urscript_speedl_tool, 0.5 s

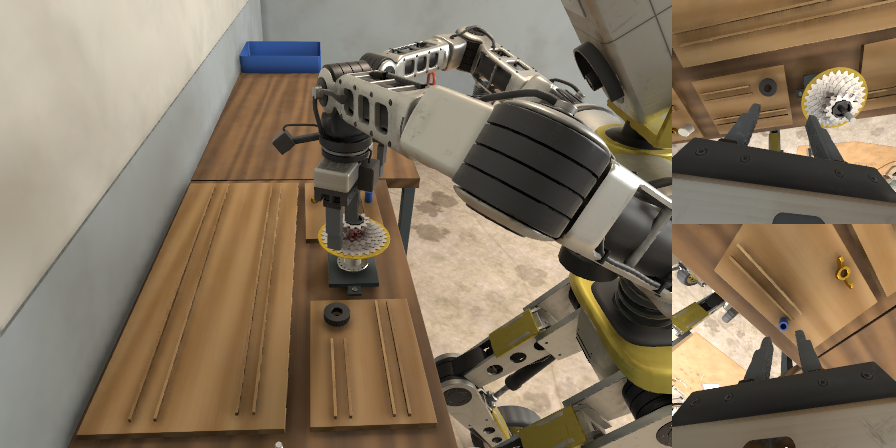R 81 458 884, 0 100 0, -89 1 46, 32. L 17 386 554, 0 100 0, 35 0 94, 64. Base. Camera 554, 1 57 82, 100 -1 0

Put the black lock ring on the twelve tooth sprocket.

speedl(in_tool([0.000, 0.000, 0.000, 0.00, 0.00, 0.00]), a=5) # right
rq_move(180) # right
speedl(in_tool([-0.008, -0.064, 0.129, 0.00, 0.00, -0.66]), a=5) # left
rq_move(122) # left
set_base([0.000, 0.000, 0.000])
